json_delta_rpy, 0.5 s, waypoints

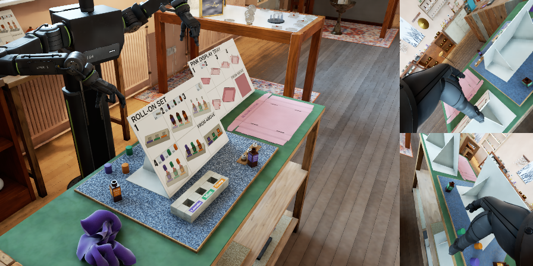R 489 -206 1049, 0 0 -100, 64 77 0, 81, tips 13 -10 104, 20 86 105, 5 89 105, -9 34 55, -18 33 50. L 521 192 1218, 0 0 -100, -100 0 0, 60, tips 13 11 103, 13 -88 104, 5 -37 62, -8 -34 56, -18 -33 50. Base. Camera 1598 -846 1678, -60 61 -52, 71 70 0

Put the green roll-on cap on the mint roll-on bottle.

{"right": {"position": {"x": 91.3, "y": -5.2, "z": -87.8}, "rotation": {"roll": 0.4, "pitch": 0.2, "yaw": 25.2}, "grip": 0.53, "thumb": {"thumb_x": 0.1, "thumb_y": 21.7, "thumb_z": 1.1}, "index": {"index_x": 0.0, "index_y": -19.3, "index_z": 0.5}, "middle": {"middle_x": 0.0, "middle_y": -21.0, "middle_z": 0.0}, "ring": {"ring_x": 0.0, "ring_y": -0.1, "ring_z": 0.8}, "little": {"little_x": 0.4, "little_y": 0.1, "little_z": 0.5}}, "left": {"position": {"x": 0.7, "y": -0.1, "z": -0.3}, "thumb": {"thumb_x": -0.1, "thumb_y": -0.3, "thumb_z": 0.1}, "index": {"index_x": 0.2, "index_y": -1.4, "index_z": -0.1}, "middle": {"middle_x": 0.0, "middle_y": 0.3, "middle_z": 0.0}, "ring": {"ring_x": 0.3, "ring_y": 0.3, "ring_z": 0.3}, "little": {"little_x": 0.2, "little_y": -0.1, "little_z": -0.1}}, "base": {"forward": 0.1, "left": -0.2, "turn_left": 0.0}}
